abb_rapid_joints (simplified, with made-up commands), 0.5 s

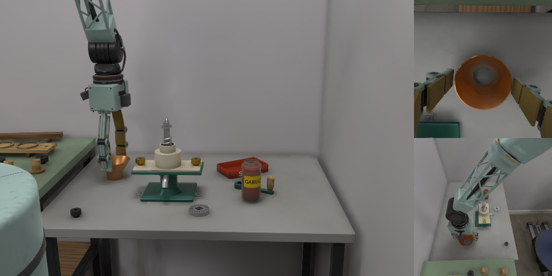R joints 45 63 82 0 36 98, 670 -642 62, -1 0 -100, 61 -80 -1, 110. Torso joints 150. Base. Camera -550 45 512, 72 -64 -27, -66 -75 -1
MoveAbsJ [45.0,62.8,81.7,-0.2,35.9,97.8], v10, fine, tool0;
g_MoveTo 110.4;
Set_torso [149.6];
Set_base [0.0,0.0,0.0];

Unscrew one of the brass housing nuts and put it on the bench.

MoveAbsJ [45.1,61.0,82.6,-0.2,36.6,98.3], v50, fine, tool0;
g_MoveTo 74.9;
Set_base [-0.1,-0.1,0.0];
